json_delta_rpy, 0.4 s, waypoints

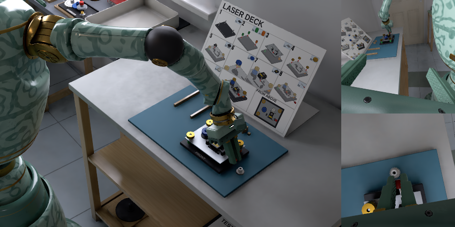R 154 -723 60, -21 -37 -91, -87 49 0, 11. L 392 42 256, -40 -89 -22, -80 45 -39, 110. Base. Camera -965 -903 1195, 72 24 -65, 32 -95 0

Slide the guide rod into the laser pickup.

{"right": {"position": {"x": 5.7, "y": 8.2, "z": 0.0}, "rotation": {"roll": 0.0, "pitch": 0.0, "yaw": 0.1}, "grip": 0.00}, "left": {"position": {"x": -0.3, "y": 0.2, "z": 0.1}}, "base": {"forward": 0.1, "left": 0.0, "turn_left": 0.0}}
